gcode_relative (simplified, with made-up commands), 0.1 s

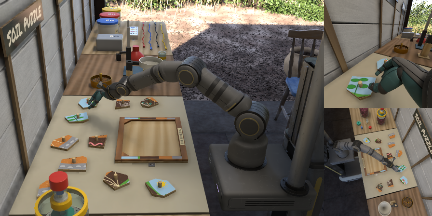R 656 -343 920, 69 12 -71, 17 -99 0, 15, tips 12 20 104, 13 58 105, 5 36 62. Base. Camera 432 1043 1630, -6 -89 -46, -100 5 3

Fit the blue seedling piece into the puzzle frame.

G91 G1 X9.8 Y1.9 Z-8.0
